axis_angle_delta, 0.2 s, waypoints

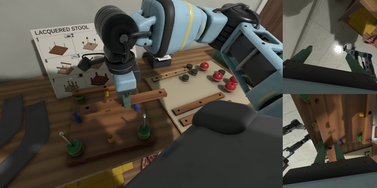R 425 -177 163, 0 0 -100, 92 -39 0, 28. L 303 548 156, 0 0 -100, 0 -100 0, 110. Base. Head -39 47. Camera 191 -50 467, 53 -43 -73, -63 -78 0

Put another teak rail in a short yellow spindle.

right position: 1.0 5.0 1.1; rotation: 0.35 -0.28 -0.89 1.1; gripper: 0.0
left position: 0.0 0.0 0.0; rotation: -0.78 -0.62 0.05 0.1
base: 0.0 0.0 0.0
head: 0.1 0.0
